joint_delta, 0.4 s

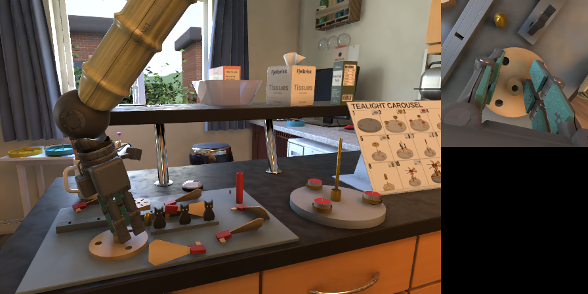R joints 125 11 14 90 137 50 145, 804 -258 43, -8 -24 -97, -92 38 -1, 38. Torso joints 712. Base. Camera 390 101 311, 47 -86 -21, -88 -48 0

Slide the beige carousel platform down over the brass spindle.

R453379458419493661534500 B500500500
